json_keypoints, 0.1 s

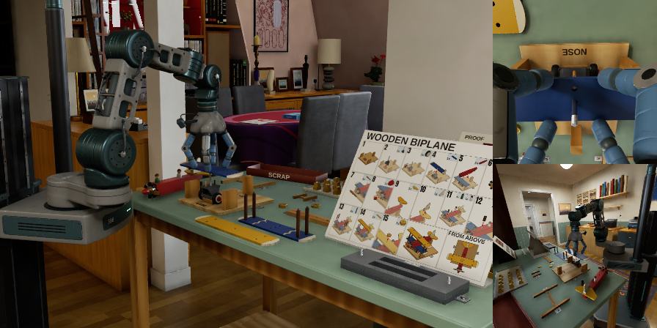R 375 252 136, 3 3 -100, -14 99 3, 70, tips 0 -45 157, 48 0 157, 0 44 157, -45 0 157. Base. Camera 850 -1364 470, -21 96 -20, 98 22 0
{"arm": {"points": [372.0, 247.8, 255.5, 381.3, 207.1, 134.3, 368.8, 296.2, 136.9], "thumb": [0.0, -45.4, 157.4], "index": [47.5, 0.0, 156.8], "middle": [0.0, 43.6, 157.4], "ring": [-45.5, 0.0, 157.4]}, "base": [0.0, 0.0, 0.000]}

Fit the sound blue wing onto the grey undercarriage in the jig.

{"arm": {"points": [374.2, 251.3, 234.5, 379.8, 215.2, 114.1, 369.4, 289.7, 114.8], "thumb": [0.0, -34.5, 154.7], "index": [35.7, 0.0, 154.2], "middle": [0.0, 29.3, 153.7], "ring": [-30.5, 0.0, 153.5]}}
